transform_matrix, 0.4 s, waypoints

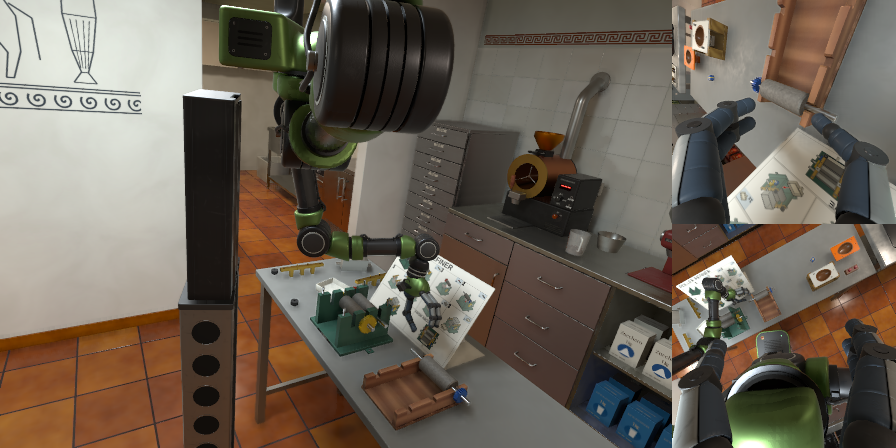R 180 -247 1694, 43 0 -90, -2 -100 -1, 126, tips 0 -75 146, 12 74 147, -12 74 147. L 488 34 995, 9 -67 -73, -42 64 -64, 62, tips 0 40 145, 12 -39 147, -12 -39 147. Base. Camera -9 -936 1666, 19 92 -34, 98 -16 10
right matrix: 0.902 -0.023 0.432 0.180 -0.025 -1.000 0.000 -0.247 0.432 -0.011 -0.902 1.694; gripper: 0.126; thumb: 0.000 -0.075 0.146; index: 0.012 0.074 0.147; middle: -0.012 0.074 0.147
left matrix: -0.901 -0.423 0.094 0.488 -0.370 0.639 -0.674 0.034 0.225 -0.642 -0.733 0.995; gripper: 0.062; thumb: 0.000 0.040 0.145; index: 0.012 -0.039 0.147; middle: -0.012 -0.039 0.147
base: 0.000 0.000 0.000

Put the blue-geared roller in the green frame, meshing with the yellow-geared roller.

right matrix: 0.902 -0.023 0.432 0.181 -0.025 -1.000 -0.001 -0.247 0.432 -0.010 -0.902 1.694
left matrix: -0.599 -0.740 0.306 0.491 -0.764 0.415 -0.494 0.001 0.239 -0.530 -0.814 0.985; middle: -0.012 -0.039 0.146
